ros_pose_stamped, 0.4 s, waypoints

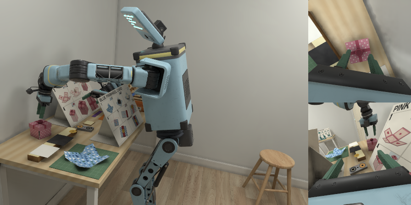R 459 20 162, 21 97 -14, 98 -21 -1, 103. L 622 312 133, 14 16 -98, 75 -66 0, 52. Base. Camera -265 1484 727, 19 -93 -32, -97 -23 11
right_pose: {position: {x: 0.4588, y: 0.0199, z: 0.1624}, orientation: {x: -0.590, y: -0.473, z: -0.507, w: 0.413}}
right_gripper: {position: 0.1035}
left_pose: {position: {x: 0.6217, y: 0.3124, z: 0.1332}, orientation: {x: -0.906, y: -0.408, z: -0.098, w: 0.043}}
left_gripper: {position: 0.0518}
base: {forward: 0.0000, left: 0.0000, turn_left: 0.000}

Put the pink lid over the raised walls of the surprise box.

right_pose: {position: {x: 0.4586, y: 0.0199, z: 0.1622}, orientation: {x: -0.591, y: -0.472, z: -0.507, w: 0.413}}
left_pose: {position: {x: 0.6208, y: 0.3120, z: 0.1783}, orientation: {x: -0.907, y: -0.408, z: -0.096, w: 0.043}}
base: {forward: 0.0000, left: -0.0002, turn_left: 0.000}
